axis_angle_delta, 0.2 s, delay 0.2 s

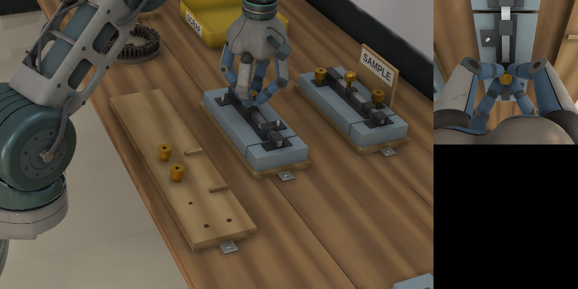R 602 271 66, -1 2 -100, -86 52 2, 15, tips 0 -17 155, 17 0 156, 0 17 156, -17 0 156. Base. Camera 335 -836 730, 15 81 -57, 99 -16 3

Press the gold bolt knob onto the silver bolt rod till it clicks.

position: 0.0 -0.1 0.1; rotation: -0.85 -0.35 -0.39 0.1; gripper: 3.0; thumb: 0.0 -0.9 0.0; index: 1.0 0.0 0.1; middle: 0.0 0.9 0.1; ring: -0.9 0.0 0.1
base: 0.0 0.0 0.0
